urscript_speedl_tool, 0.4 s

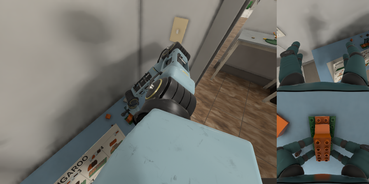R -35 688 359, 1 100 2, -70 0 72, 38, tips 19 -27 112, 19 27 111, -19 27 111, -19 -27 112. L -435 275 -149, -37 58 72, 88 -1 47, 112, tips 19 66 131, 19 -66 131, -19 -66 131, -19 66 131. Base. Head -67 50. Camera 712, 0 76 64, 100 0 0

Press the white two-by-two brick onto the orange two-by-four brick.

speedl(in_tool([-0.006, 0.023, -0.084, 0.00, 0.07, 0.11]), a=5) # right
rq_move(169) # right
set_thumb([0.000, 0.000, 0.000]) # right
set_index([0.000, 0.000, 0.000]) # right
set_middle([0.000, 0.000, 0.000]) # right
set_ring([0.000, 0.000, 0.000]) # right
speedl(in_tool([0.000, 0.000, 0.000, 0.00, 0.00, 0.00]), a=5) # left
rq_move(0) # left
set_thumb([0.000, 0.000, 0.000]) # left
set_index([0.000, 0.000, 0.000]) # left
set_middle([0.000, 0.000, 0.000]) # left
set_ring([0.000, 0.000, 0.000]) # left
set_base([0.000, 0.000, 0.000])
set_head([0.00, 0.00])
